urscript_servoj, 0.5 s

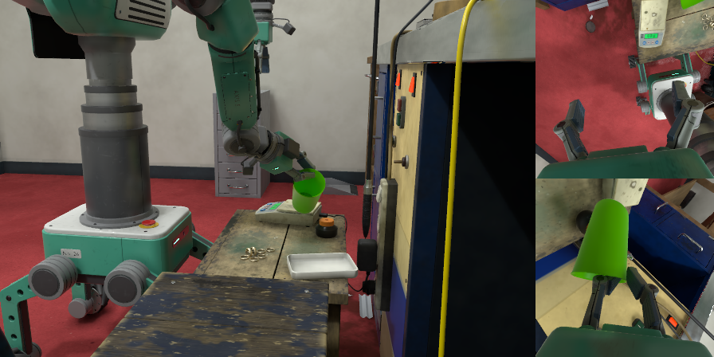R joints 82 21 40 102 -36 42 15, 489 -46 544, 58 65 -49, -2 62 79, 5. L joints 126 44 47 137 96 61 -98, 332 237 756, 0 0 -100, 0 -100 0, 116. Torso joints 136. Camera 561 -1088 779, -15 96 -23, 99 16 0
servoj([1.4230, 0.3746, 0.6992, 1.7887, -0.6198, 0.7284, 0.2665]) # right
rq_move(245) # right
servoj([2.1965, 0.7720, 0.8253, 2.3989, 1.6822, 1.0729, -1.7083]) # left
rq_move(0) # left
set_torso([0.136])

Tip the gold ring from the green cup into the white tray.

servoj([1.3176, 0.4640, 0.8158, 1.7360, -0.6039, 0.7320, 0.4851]) # right
rq_move(254) # right
